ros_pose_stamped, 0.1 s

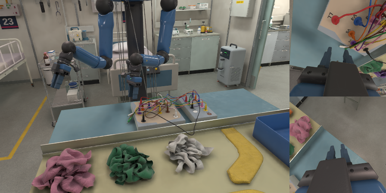R 432 -531 254, 45 -40 -80, -66 -75 0, 21. L 404 -112 130, 17 -18 -97, 90 42 8, 40. Base. Camera 1483 -239 630, -89 17 -42, 20 98 -3
right_pose: {position: {x: 0.4321, y: -0.5305, z: 0.2541}, orientation: {x: 0.887, y: -0.337, z: 0.295, w: 0.114}}
right_gripper: {position: 0.0209}
left_pose: {position: {x: 0.4044, y: -0.1123, z: 0.1296}, orientation: {x: 0.539, y: 0.833, z: -0.028, w: 0.121}}
left_gripper: {position: 0.0398}
base: {forward: 0.0000, left: 0.0000, turn_left: 0.000}

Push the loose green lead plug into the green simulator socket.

right_pose: {position: {x: 0.4323, y: -0.5304, z: 0.2540}, orientation: {x: 0.887, y: -0.337, z: 0.295, w: 0.113}}
left_pose: {position: {x: 0.4130, y: -0.1300, z: 0.1107}, orientation: {x: 0.503, y: 0.850, z: -0.074, w: 0.139}}
base: {forward: 0.0000, left: 0.0001, turn_left: 0.000}
